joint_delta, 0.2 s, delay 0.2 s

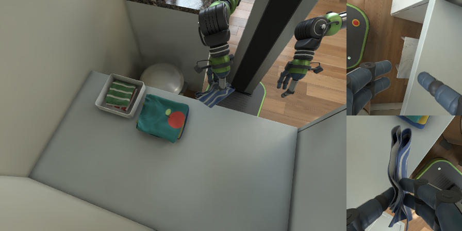R joints -4 -7 124 28 -80 143, 458 -131 219, 8 7 -99, -70 -71 -11, 0, tips 0 -13 145, 12 2 146, -12 3 147. L joints -49 -35 126 -53 -68 -107, 312 133 133, 27 7 -96, 93 23 28, 33, tips 0 26 145, 12 -24 146, -12 -25 147. Torso joints 767. Base. Camera 847 -91 831, -32 -20 -93, -43 90 -5

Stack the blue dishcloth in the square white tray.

R499522518493441508501t500529483i500478487m500475485 L500500500500500500501t500500500i500500500m500500500 B500500500
